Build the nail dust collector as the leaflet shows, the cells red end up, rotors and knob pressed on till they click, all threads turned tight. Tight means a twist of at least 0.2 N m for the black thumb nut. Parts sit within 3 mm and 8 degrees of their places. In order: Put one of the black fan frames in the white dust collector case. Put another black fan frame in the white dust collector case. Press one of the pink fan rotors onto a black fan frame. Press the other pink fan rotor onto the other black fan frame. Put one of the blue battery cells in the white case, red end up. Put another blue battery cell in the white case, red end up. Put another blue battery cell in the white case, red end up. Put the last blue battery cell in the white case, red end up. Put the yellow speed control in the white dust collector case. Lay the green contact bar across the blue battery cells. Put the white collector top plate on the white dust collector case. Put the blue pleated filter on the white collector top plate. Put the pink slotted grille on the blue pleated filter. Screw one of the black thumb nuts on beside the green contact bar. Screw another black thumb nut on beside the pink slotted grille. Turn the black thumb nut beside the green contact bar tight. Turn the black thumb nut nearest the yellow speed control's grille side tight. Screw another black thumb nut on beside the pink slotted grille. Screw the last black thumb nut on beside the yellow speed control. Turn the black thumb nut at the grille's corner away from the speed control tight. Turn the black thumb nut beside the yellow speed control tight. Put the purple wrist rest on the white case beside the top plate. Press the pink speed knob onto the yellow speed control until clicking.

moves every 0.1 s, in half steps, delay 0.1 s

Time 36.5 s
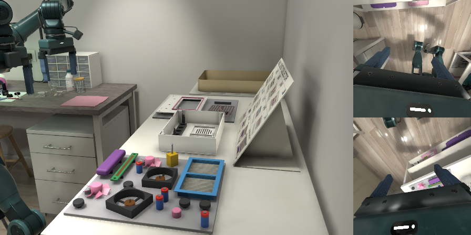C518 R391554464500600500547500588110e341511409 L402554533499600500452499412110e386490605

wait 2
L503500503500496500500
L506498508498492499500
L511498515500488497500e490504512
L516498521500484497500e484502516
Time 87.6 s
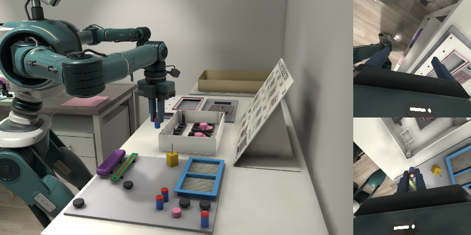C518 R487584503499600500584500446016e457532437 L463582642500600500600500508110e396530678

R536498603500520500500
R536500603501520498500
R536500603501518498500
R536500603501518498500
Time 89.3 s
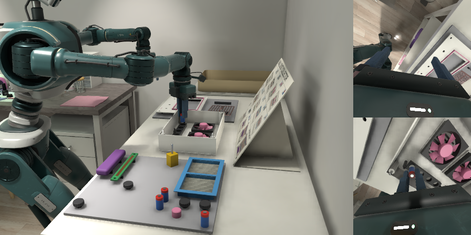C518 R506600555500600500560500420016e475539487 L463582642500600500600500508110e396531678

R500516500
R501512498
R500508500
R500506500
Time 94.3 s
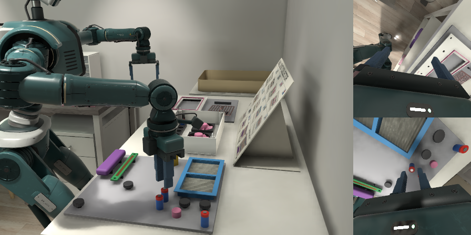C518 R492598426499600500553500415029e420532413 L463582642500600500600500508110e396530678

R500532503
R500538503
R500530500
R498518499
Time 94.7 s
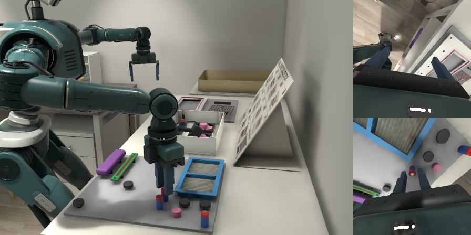C518 R492605426499600500553500415029e421533414 L463582642500600500600500508110e396530678

hold
hold
R502498501500500500471
hold
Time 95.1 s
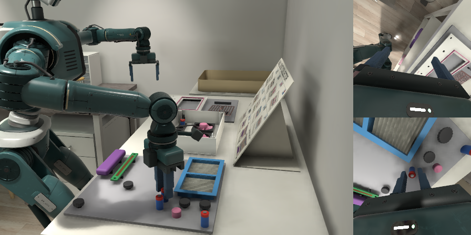C518 R492606426499600500553500415027e421534414 L463582642500600500600500508110e396530678

hold
hold
hold
hold
R500480500
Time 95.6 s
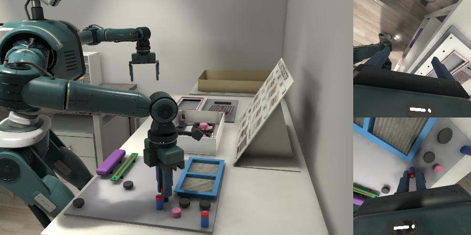C518 R492606426499600500553500415016e421534414 L463582642500600500600500508110e396530678

R499456502
R499428510
R501414527
R504424555500502500500
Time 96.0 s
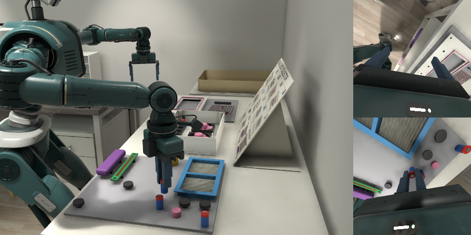C518 R493595428500600500553500415016e420532413 L463582642500600500600500508110e396530678

R508446582e526490509 Le502500501
R510468597e539494512
R510486604500502500500e548498517
R510498607e553500521
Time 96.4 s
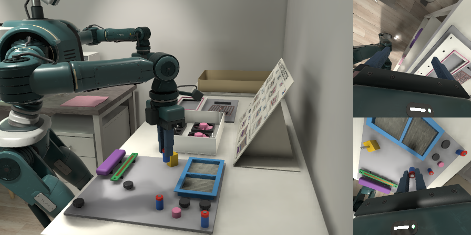C518 R494585445500600499552499415016e427531416 L463582642500600500600500508110e396531678

R510498607502502501500
R511500608502502501500
R510500607
R510500610500502500500
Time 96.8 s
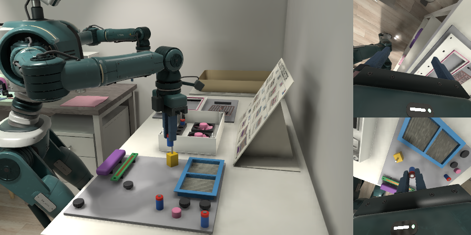C518 R496584467499600499551500414016e439531422 L463582642500600500600500508110e396531678

R510500607
R510500607501502498500
R510500607501502498500e562496557
R510500610500504500500 Le502498501
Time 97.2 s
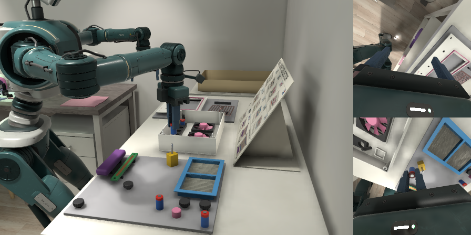C518 R499584490500600500550500413016e453532433 L463582642500600500600500508110e396531678

R511500608
R511500608
R510500607501502498500
R510500607
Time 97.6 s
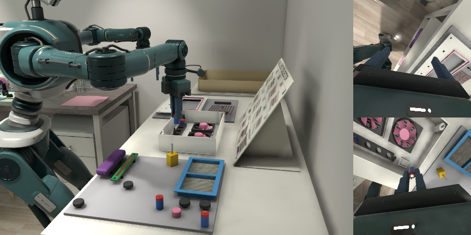C518 R501585512500600499548499412016e465531450 L463582642500600500600500508110e396530678

R510502607501502498500
R510510607
R509522601500502500500
R508546584
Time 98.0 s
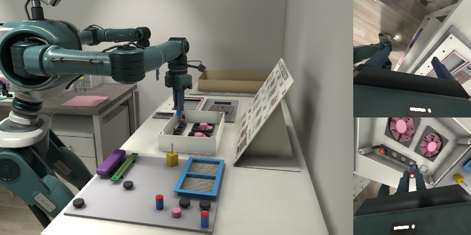C518 R503586535500600499547499412016e473532469 L463582642500600500600500508110e396530678

R506564568503502500500
R505564538
R503552515
R500528503
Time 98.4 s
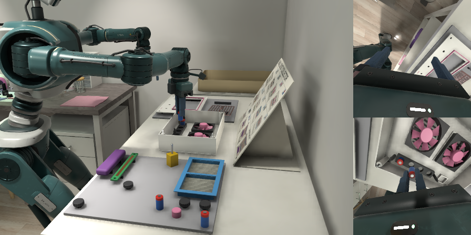C518 R504598547500600500546500411016e474538478 L463582642500600500600500508110e396530678

R500510500
hold
hold
R498506499497500500500
